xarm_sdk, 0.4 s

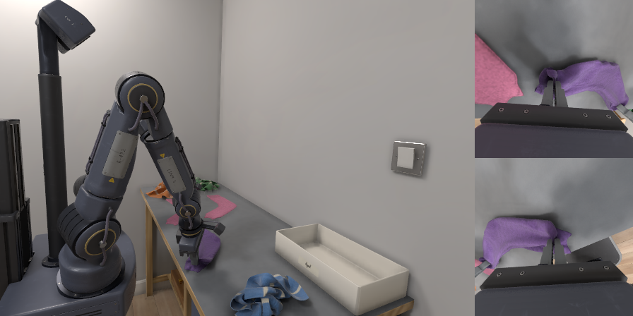R 344 -138 788, 19 29 -94, -51 -79 -35, 3. L 403 164 788, 7 -34 -94, 20 -92 34, 3. Base. Camera 94 -906 1231, 44 89 -14, 90 -44 4
right.set_servo_cartesian([343.8, -138.0, 788.3, -159.6, -0.3, -33.1])
right.set_gripper_position(26)
left.set_servo_cartesian([402.9, 163.9, 788.3, 160.0, 0.3, 12.3])
left.set_gripper_position(25)
base.move(0.0, 0.0, 0.0)

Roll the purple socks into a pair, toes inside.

right.set_servo_cartesian([345.6, -135.2, 789.3, -159.6, -0.2, -33.2])
right.set_gripper_position(3)
left.set_servo_cartesian([403.1, 161.8, 788.9, 159.7, 0.4, 12.3])
left.set_gripper_position(2)
